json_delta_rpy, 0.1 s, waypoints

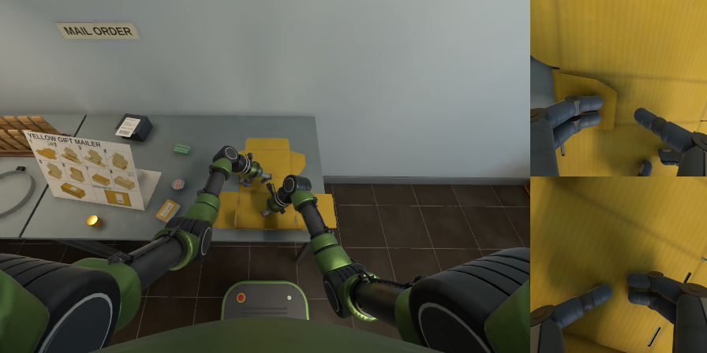R 470 -46 4, 20 0 -98, 49 -87 10, 18, tips 0 -17 127, 12 18 131, -12 18 131. L 584 35 22, 5 -17 -98, -1 -99 17, 37, tips 0 27 130, 12 -26 131, -12 -29 132. Base. Head 0 60. Camera 97 0 925, 50 0 -87, 0 -100 0

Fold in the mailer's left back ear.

{"right": {"position": {"x": -0.6, "y": -1.3, "z": -7.5}, "rotation": {"roll": -0.5, "pitch": -0.2, "yaw": 0.1}, "grip": 0.21, "thumb": {"thumb_x": 0.0, "thumb_y": -9.0, "thumb_z": 7.8}, "index": {"index_x": 0.0, "index_y": -0.1, "index_z": 0.1}}, "left": {"position": {"x": 0.7, "y": -3.1, "z": -5.8}, "rotation": {"roll": -0.4, "pitch": 0.0, "yaw": 0.2}, "grip": 0.29, "thumb": {"thumb_x": 0.0, "thumb_y": 0.2, "thumb_z": 0.1}, "index": {"index_x": 0.0, "index_y": -0.3, "index_z": -0.3}, "middle": {"middle_x": 0.0, "middle_y": 2.0, "middle_z": -1.0}}, "base": {"forward": -0.1, "left": -0.6, "turn_left": 0.0}, "head": {"pan": -0.6, "tilt": 0.0}}
